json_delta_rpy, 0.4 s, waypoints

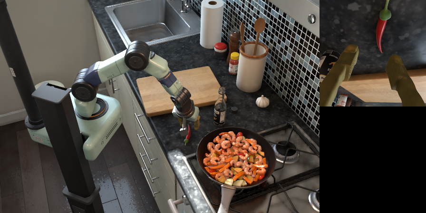R 246 -296 82, 39 0 -92, -3 100 -1, 40. Camera -687 -645 1081, 66 33 -67, 41 -91 -5

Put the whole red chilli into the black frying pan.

{"arm": {"position": {"x": 0.7, "y": 6.9, "z": -51.7}, "rotation": {"roll": 0.8, "pitch": -1.9, "yaw": 3.6}}}
